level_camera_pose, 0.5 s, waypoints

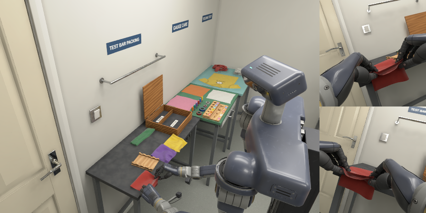R -7 1009 964, -78 62 -10, -61 -71 36, 0, tips 15 37 125, 21 50 126, 4 48 125, -12 47 122, -28 49 109. L -58 1010 876, -30 63 72, 61 70 -36, 0, tips 14 -39 125, 24 -48 125, 4 -48 126, -13 -47 122, -27 -49 110. Base. Camera 1831, 1 48 88, 100 -1 0
R498752491422562490439429536000t500500500i500500500m500500500r500500500l500500500 L485752469470563572561570464000t500500500i500500500m500500500r500500500l500500500 B500500500

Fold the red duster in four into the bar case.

Rt502524490i499486494m500495497l500501500 Lt502476490i496510496m501507497 B500500499
